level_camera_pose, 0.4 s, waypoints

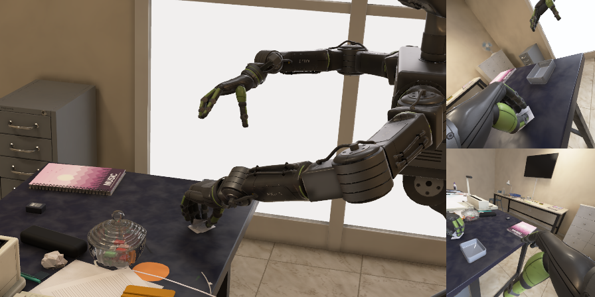R 31 618 1904, -12 83 -54, -94 -27 -20, 96, tips 15 -12 123, 21 106 124, 4 106 125, -13 107 122, -28 104 102. L -9 737 1527, -12 94 32, 57 33 -76, 9, tips 16 -35 124, 22 -59 127, 4 -58 127, -12 -55 122, -28 -58 109. Camera 756, 1 35 94, 100 -4 0
R508654726488583446406473480096t500500500i500500500m500500500r500500500l500500500 L498684632488594532557533424009t500500500i500500500m500500500r500500500l500500500

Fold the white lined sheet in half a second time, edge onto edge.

L498686632492596528558527423007t499502500i500505499m500504499
